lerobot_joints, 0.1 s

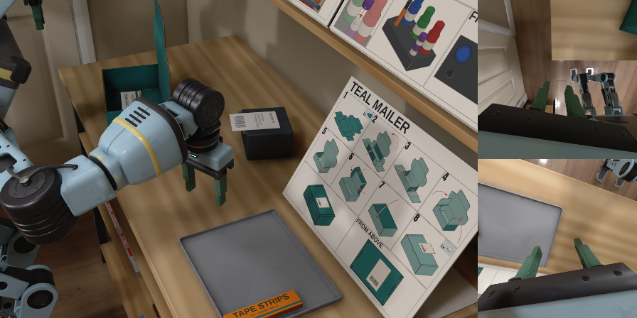R joints 146 82 -98 98 -83 100 -10, 457 -513 933, 5 4 -100, -45 89 1, 64. L joints 154 80 -88 135 -64 108 -136, 327 341 983, 1 -1 -100, -25 -97 0, 30. Torso joints 306. Base. Camera 108 -1347 1667, 37 72 -59, 89 -45 0
{"right_j1.pos": 146.5, "right_j2.pos": 81.8, "right_j3.pos": -98.5, "right_j4.pos": 97.9, "right_j5.pos": -83.3, "right_j6.pos": 100.4, "right_j7.pos": -10.1, "right_grip.pos": 58, "left_j1.pos": 153.6, "left_j2.pos": 80.3, "left_j3.pos": -88.3, "left_j4.pos": 134.8, "left_j5.pos": -63.5, "left_j6.pos": 107.5, "left_j7.pos": -135.9, "left_grip.pos": 27, "t1.pos": 305.6, "forward.pos": 0.0, "left.pos": 0.0, "turn_left.pos": 0.0}

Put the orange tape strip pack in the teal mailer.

{"right_j1.pos": 144.6, "right_j2.pos": 80.7, "right_j3.pos": -97.8, "right_j4.pos": 87.1, "right_j5.pos": -86.2, "right_j6.pos": 101.7, "right_j7.pos": -14.6, "right_grip.pos": 58, "left_j1.pos": 153.6, "left_j2.pos": 80.3, "left_j3.pos": -88.3, "left_j4.pos": 134.8, "left_j5.pos": -63.5, "left_j6.pos": 107.5, "left_j7.pos": -135.9, "left_grip.pos": 27, "t1.pos": 305.6, "forward.pos": -0.1, "left.pos": 0.0, "turn_left.pos": 0.0}
